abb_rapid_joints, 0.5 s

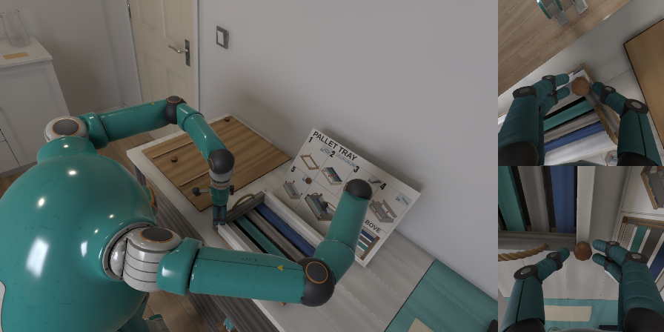R joints 84 72 -55 73 -93 94 -164, 574 -404 907, 0 -1 -100, 100 8 0, 34, tips 0 -26 145, 12 25 147, -12 25 146. L joints 110 23 -74 102 -89 90 156, 357 -91 907, -1 0 -100, 58 81 0, 34, tips 0 26 145, 12 -25 146, -12 -25 147. Torso joints 430. Base. Camera -51 -575 1683, 55 51 -66, 74 -67 10
T_ROB_R: MoveAbsJ [84.0,71.8,-54.8,73.3,-93.3,93.9,-164.5], vmax, fine, tool0;
T_ROB_R: g_MoveTo 33.8;
T_ROB_R: Set_thumb [0.0,-25.9,145.4];
T_ROB_R: Set_index [11.5,25.1,146.9];
T_ROB_R: Set_middle [-11.5,24.8,146.2];
T_ROB_L: MoveAbsJ [110.0,23.3,-74.1,102.2,-88.9,89.8,156.5], vmax, fine, tool0;
T_ROB_L: g_MoveTo 33.6;
T_ROB_L: Set_thumb [0.0,25.8,145.2];
T_ROB_L: Set_index [11.5,-25.2,146.1];
T_ROB_L: Set_middle [-11.5,-24.7,146.5];
Set_torso [429.5];
Set_base [0.0,0.0,0.0];

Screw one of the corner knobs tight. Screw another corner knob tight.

T_ROB_R: MoveAbsJ [84.0,71.7,-54.8,73.5,-93.3,94.0,-164.1], vmax, fine, tool0;
T_ROB_R: g_MoveTo 17.1;
T_ROB_R: Set_thumb [0.0,-16.6,145.4];
T_ROB_R: Set_index [11.5,14.6,146.0];
T_ROB_R: Set_middle [-11.5,17.8,146.2];
T_ROB_L: MoveAbsJ [109.9,23.5,-74.0,102.2,-88.9,89.8,156.1], vmax, fine, tool0;
T_ROB_L: g_MoveTo 19.3;
T_ROB_L: Set_thumb [0.0,18.2,145.2];
T_ROB_L: Set_index [11.5,-18.1,146.1];
T_ROB_L: Set_middle [-11.5,-15.8,146.5];
Set_base [0.1,0.0,0.0];
